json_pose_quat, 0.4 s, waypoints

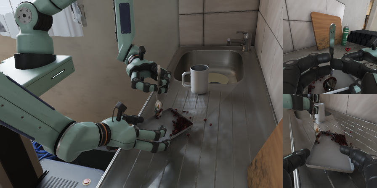R 668 -60 38, 44 79 -43, 85 -51 -8, 86, tips 0 -60 176, 15 32 177, -15 65 178. L 676 31 131, 65 -74 -17, -73 -67 14, 0, tips 0 12 159, 15 -6 160, -15 -7 160. Camera 865 -605 469, -32 82 -47, 94 31 -11
{"right": {"position": [0.668, -0.060, 0.038], "rotation": [0.291, -0.745, -0.398, -0.450], "gripper": 0.086, "thumb": [0.000, -0.060, 0.176], "index": [0.015, 0.032, 0.177], "middle": [-0.015, 0.065, 0.178]}, "left": {"position": [0.676, 0.031, 0.131], "rotation": [0.306, 0.719, -0.264, 0.566], "gripper": 0.000, "thumb": [0.000, 0.012, 0.159], "index": [0.015, -0.006, 0.160], "middle": [-0.015, -0.007, 0.160]}}

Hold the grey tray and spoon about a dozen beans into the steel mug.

{"right": {"position": [0.668, -0.060, 0.039], "rotation": [0.291, -0.745, -0.396, -0.450], "gripper": 0.071, "thumb": [0.000, -0.037, 0.175], "middle": [-0.015, 0.031, 0.176]}, "left": {"position": [0.684, 0.026, 0.130], "rotation": [0.299, 0.746, -0.269, 0.531], "thumb": [0.000, 0.009, 0.157], "index": [0.015, -0.004, 0.159], "middle": [-0.015, -0.004, 0.158]}}
